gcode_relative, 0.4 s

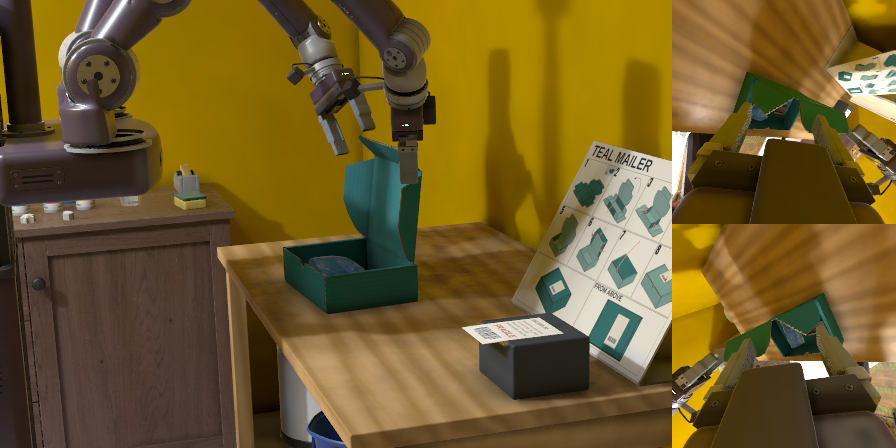R 547 -143 1035, 17 51 -84, -26 -80 -54, 88. L 529 133 1035, 21 -50 -84, 32 -78 54, 88. Base. Camera -13 -1885 1322, 24 95 -21, 97 -25 -4

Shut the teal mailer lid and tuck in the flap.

T1 G91 G1 X33.0 Y26.5 Z-38.5 A-0.1 B0.0 C1.6 S88.2
T2 G91 G1 X28.6 Y-35.8 Z-37.9 A0.0 B0.1 C1.8 S88.1
